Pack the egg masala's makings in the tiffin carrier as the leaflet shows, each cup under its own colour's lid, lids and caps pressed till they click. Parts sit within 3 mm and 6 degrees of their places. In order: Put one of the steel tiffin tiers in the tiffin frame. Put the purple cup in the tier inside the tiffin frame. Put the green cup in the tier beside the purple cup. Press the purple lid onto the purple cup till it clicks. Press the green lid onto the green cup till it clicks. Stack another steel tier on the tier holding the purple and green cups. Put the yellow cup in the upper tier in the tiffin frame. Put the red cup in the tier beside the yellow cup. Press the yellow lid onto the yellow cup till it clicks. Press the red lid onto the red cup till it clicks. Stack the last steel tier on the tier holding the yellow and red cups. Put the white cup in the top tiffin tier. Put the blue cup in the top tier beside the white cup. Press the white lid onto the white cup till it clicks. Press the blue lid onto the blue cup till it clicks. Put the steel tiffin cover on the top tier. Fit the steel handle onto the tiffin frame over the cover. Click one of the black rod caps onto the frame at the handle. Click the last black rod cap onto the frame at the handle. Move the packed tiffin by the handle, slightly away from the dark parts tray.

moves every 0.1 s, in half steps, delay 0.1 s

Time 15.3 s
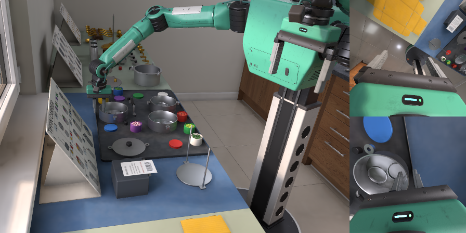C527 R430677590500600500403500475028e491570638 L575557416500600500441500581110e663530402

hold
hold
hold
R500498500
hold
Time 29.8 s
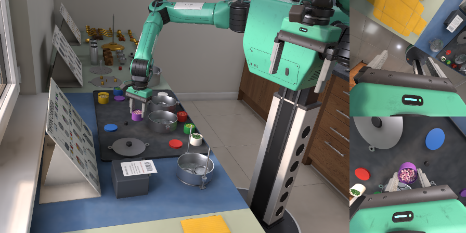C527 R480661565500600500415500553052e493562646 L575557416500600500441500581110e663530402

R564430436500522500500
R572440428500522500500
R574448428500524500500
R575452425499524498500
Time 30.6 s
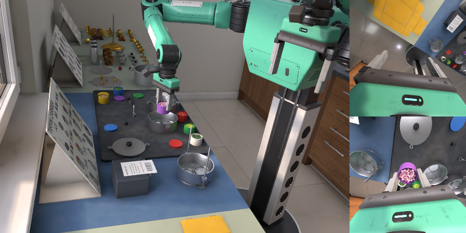C527 R508637536500600500437500578052e484558622 L575557415500600500441500581110e663530402

R580476423499524498500
R581482420500522500500e496504382
R583490419500522500500
R581496420500524500500
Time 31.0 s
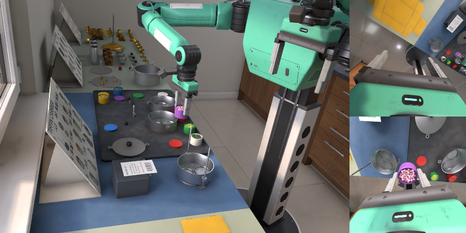C527 R525632519500600501452499587052e482560599 L575557415500600500441500581110e663530402

R581506425499522498500
R574528430497514499500
R564554440
R542582461e529552440
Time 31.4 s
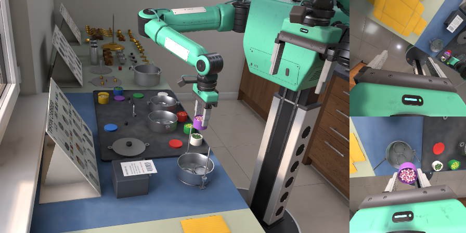C527 R541634502500600501465499594052e486565575 L575557415500600500441500581110e663530402

R519600483e522554471
R504602498
R500594504500500500500
R500570504
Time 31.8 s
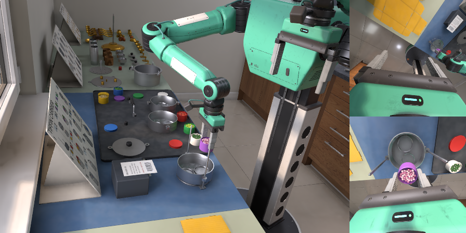C527 R547654496500600500465500594052e491576566 L575557415500600500441500581110e663530402

R499542503
R499520503498500501500
hold
hold
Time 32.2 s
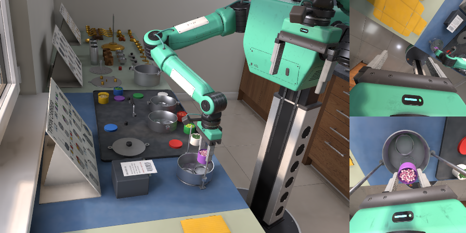C527 R547665496500600500465500594052e493583566 L575557415500600500441500581110e663530402

hold
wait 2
R500498504
hold
hold
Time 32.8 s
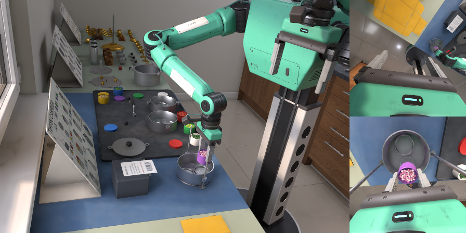C527 R547665496500600500465500594052e493583567 L575557415500600500441500581110e663530402

hold
R501520502
R501540502
R501550502
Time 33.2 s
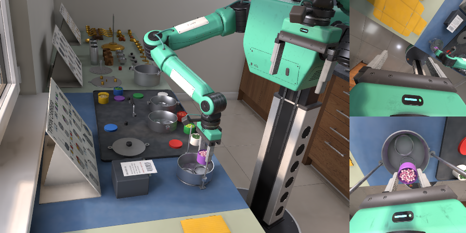C527 R547666497500600500465500594052e494584567 L575557415500600500441500581110e663530402

R501546502e510520493
R501536502
R501524502
hold
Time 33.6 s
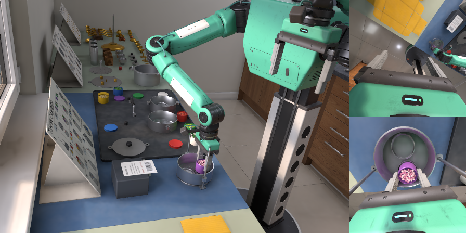C527 R547676496500600500465500594052e496588566 L575557415500600500441500581110e663530402

R502502504
hold
hold
R501498502
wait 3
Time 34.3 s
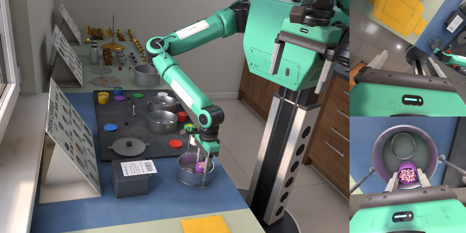C527 R547677496500600500465500594052e496589566 L575557415500600500441500581110e663530402

R499498503500500500515
hold
hold
hold
R501494502
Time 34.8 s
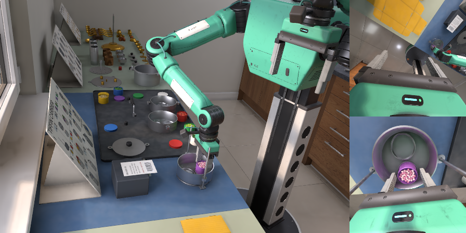C527 R547677496500600500465500594067e496589566 L575557415500600500441500581110e663530402

R502478504
R502456504
R501428502
R501406502
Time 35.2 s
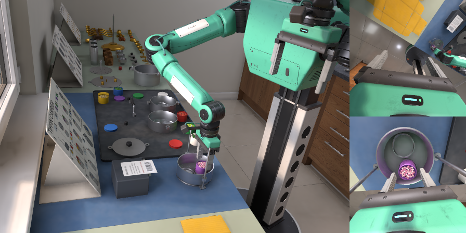C527 R547671497500600500465500594067e495587566 L575557415500600500441500581110e663530402

R501390502e480440500
R497388508e478434505
R488390523e473432524
R476406547
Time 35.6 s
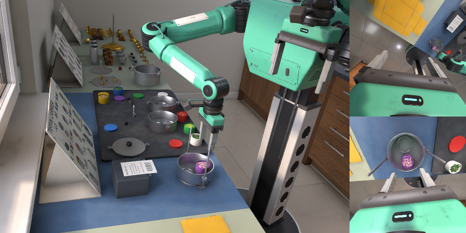C527 R547648497500600500465500594067e491575567 L575557415500600500441500581110e663530402

R462436575
R451468595
R444488604
R441498607e486482625
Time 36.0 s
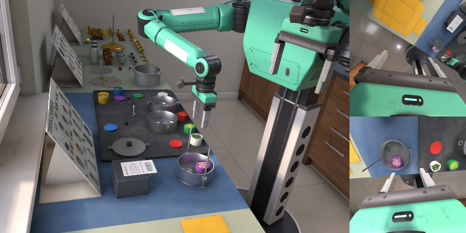C527 R538636513500600500465500594067e484565583 L575557415500600500441500581110e663530402

R444504604e495484626
R446508603e504488628
R447516605501500502500e513490629
R452526603e521492621
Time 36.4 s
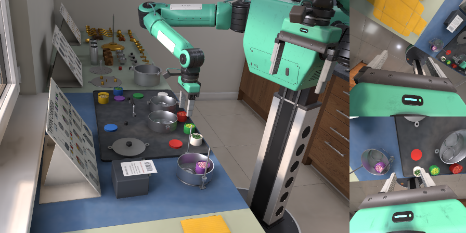C527 R526638535501600500465500594067e483562611 L575557415500600500441500581110e663530402

R466538604
R493544601
R528544597
R555546590
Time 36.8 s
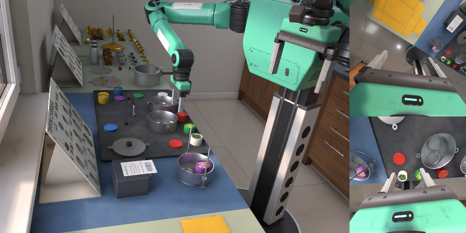C527 R522646556500600500465501594067e489562636 L575557416500600500441500581110e663530402

R572548578501500502500e524524542
R570556564e516526522
R555570548
R536574533
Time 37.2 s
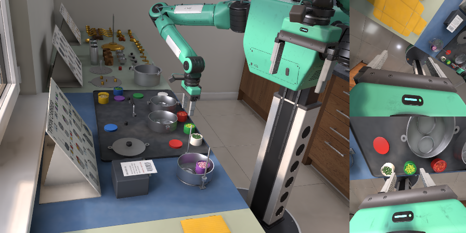C527 R536657571500600500465500594067e494567647 L575557416500600500441500581110e663530402

R519560518
R507536506
R503516501
hold
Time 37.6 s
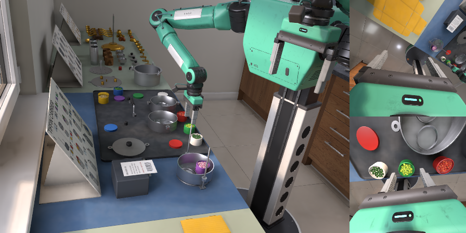C527 R539668575500600500466500594067e496574646 L575557415500600500441500581110e663530402

hold
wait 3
R502498499
hold
hold
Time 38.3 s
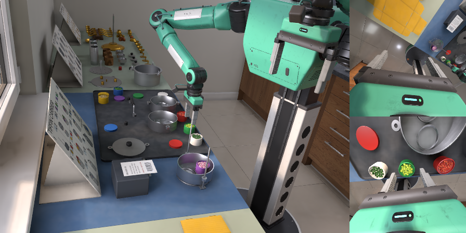C527 R539668574500600500465500594067e496574646 L575557415500600500441500581110e663530402

hold
R504518498
R507536495
R506546498
R503542501e496518480
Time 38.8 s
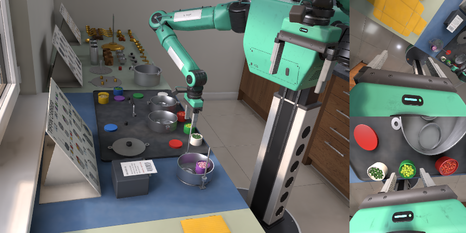C527 R540672574500600500465500594067e495577644 L575557416500600500441500581110e663530402

R503526501
hold
R503500501
hold
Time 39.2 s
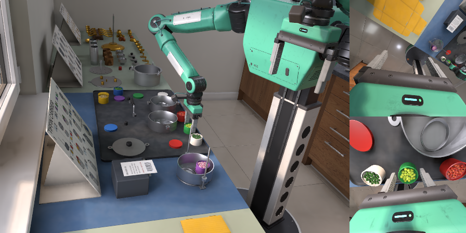C527 R540678573500600500465500594067e495580642 L575557415500600500441500581110e663530402

R501500502500500500460
R500498500500500500460
R500498500500500500460
R501498502500500500490
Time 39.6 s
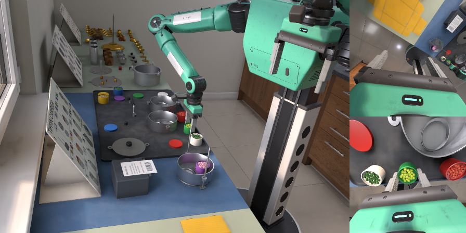C527 R540678573500600500465500594052e495580642 L575557415500600500441500581110e663530402

R501496502500500500490
R503482501500500500490
R502462499
R500434500
R496412495
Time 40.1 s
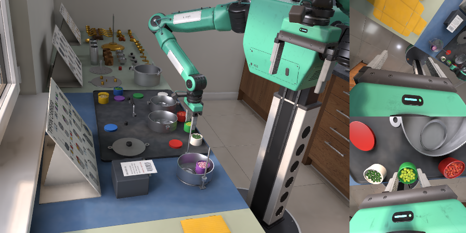C527 R540674573500600500466500594052e495578643 L575557415500600500441500581110e663530402

R482404484e493450509
R469406468e486450493
R453416450e481456482
R442428440e479462470
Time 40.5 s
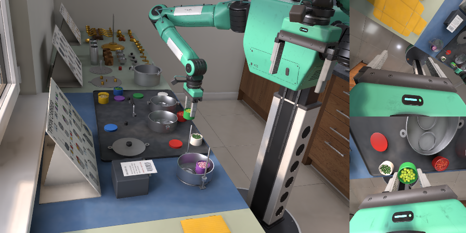C527 R536655570500600500466500594052e494568646 L575557416500600500441500581110e663530402

R434438432e477466455
R435446428
R438450420
R449452415
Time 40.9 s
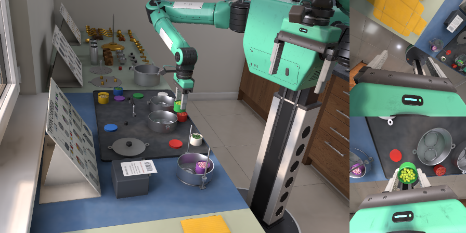C527 R522642556500600500465500594052e489561638 L575557415500600500441500581110e663530402

R475454409e472482414
R500460402e473486401
R522470397e478494386
R536482396497500499500e486500380
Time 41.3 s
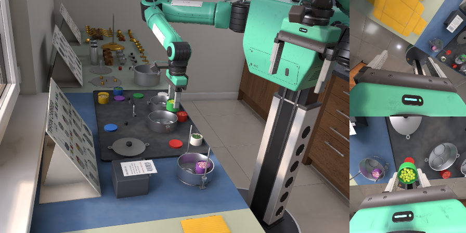C527 R516633536500600501465499594052e484557620 L575557416500600500441500581110e663530402

R543492395
R541498396
R540502399
R540508400
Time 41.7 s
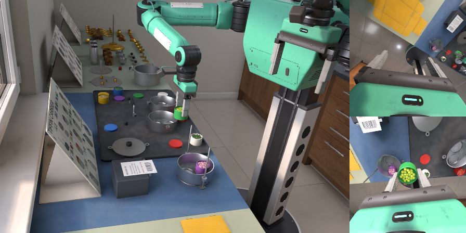C527 R523631514500600500465500594052e482559595 L575557415500600500441500581110e663530402

R539530408
R532554421e525532411
R520582450
R509600479
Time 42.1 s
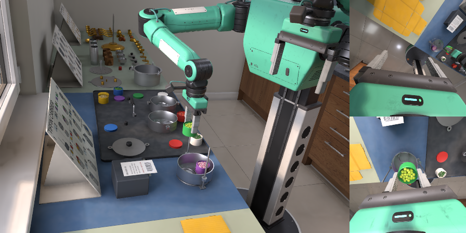C527 R531638494500600501465499594052e487564573 L575557415500600500441500581110e663530402

R502602499
R500592504
R500570504500500500500
R500546504
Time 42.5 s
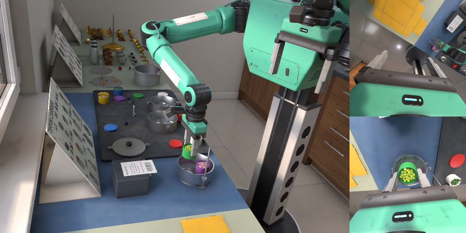C527 R532658490500600500465500594052e490575568 L575557415500600500441500581110e663530402

R500520504
hold
hold
hold
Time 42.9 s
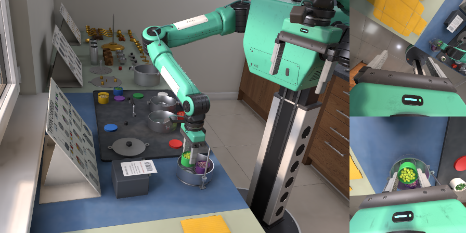C527 R532664491500600500465500594052e491579568 L575557415500600500441500581110e663530402

hold
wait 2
R500498504
hold
hold
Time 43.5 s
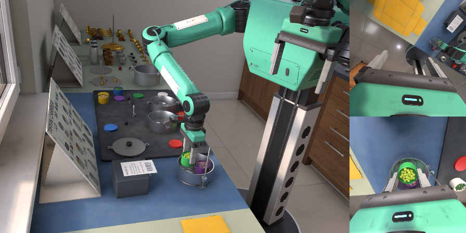C527 R532664491500600500465500594052e491579568 L575557415500600500441500581110e663530402

hold
R501520502
R501542502
R502552504
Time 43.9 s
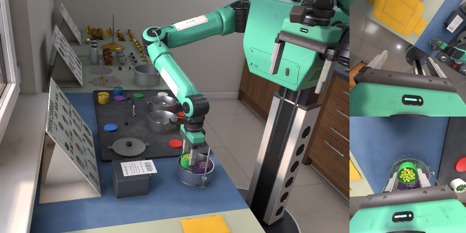C527 R532667491500600501465499594052e492580568 L575557415500600500441500581110e663530402

R499548503e510522493
R501536502
R501524502
hold
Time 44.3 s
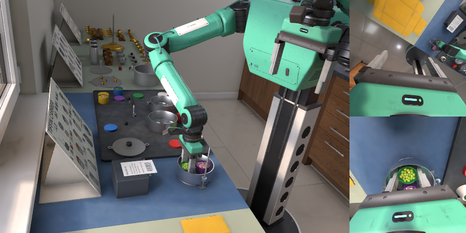C527 R532677491500600500465500594052e494585567 L575557415500600500441500581110e663530402

R500502504
hold
hold
R501498502
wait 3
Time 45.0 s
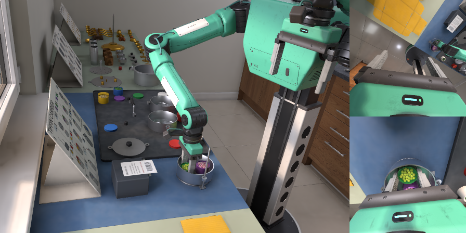C527 R532677491500600500465500594052e494586567 L575557415500600500441500581110e663530402

R499498503500500500520
hold
hold
hold
R502494504
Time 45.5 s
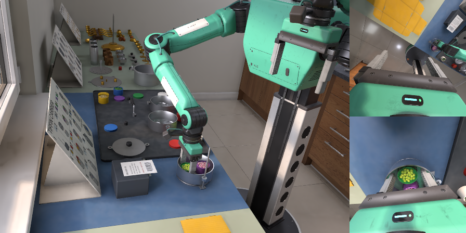C527 R532677491500600500465500594072e494586567 L575557415500600500441500581110e663530402

R502480504
R501458502
R501428502
R501406502
